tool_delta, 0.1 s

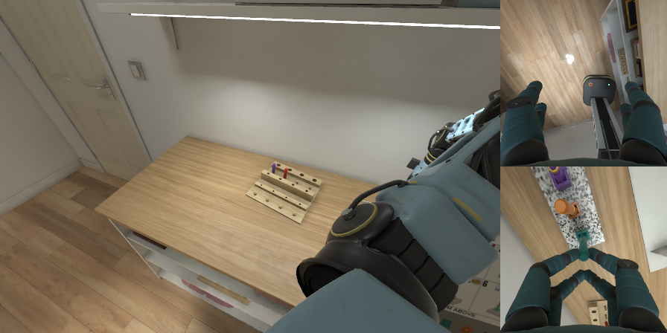R 535 493 423, 0 100 0, -68 0 -73, 7, tips 18 -11 130, 19 12 131, -19 6 130, -19 -3 130. L -477 295 81, 0 100 0, 70 0 72, 112, tips 19 66 131, 19 -66 131, -19 -66 131, -19 66 131. Base. Head -46 41. Camera 635, 0 66 75, 100 0 0

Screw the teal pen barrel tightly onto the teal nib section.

R500496501500500524493t500525486i500462473m500465472r500534471 L500500500 B500500500 E500500
